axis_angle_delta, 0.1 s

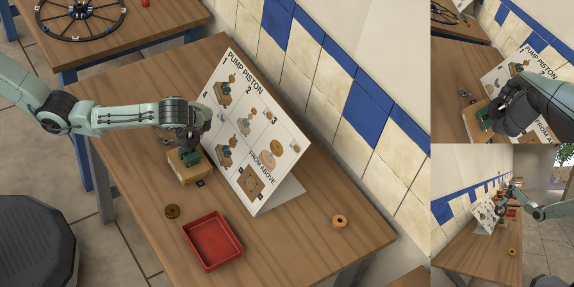R 609 -409 154, 0 0 -100, 87 49 0, 51, tips 19 21 149, 31 91 150, 8 90 150, -13 49 72. Base. Camera 34 -1309 1469, 37 50 -78, 84 -54 5

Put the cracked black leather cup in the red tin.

position: 0.0 0.0 2.3; gripper: 3.6; thumb: 0.1 1.3 -0.2; index: -0.1 -0.7 -0.1; middle: 0.0 -0.7 -0.2; ring: 0.0 0.1 -0.2
base: 0.0 0.0 0.0
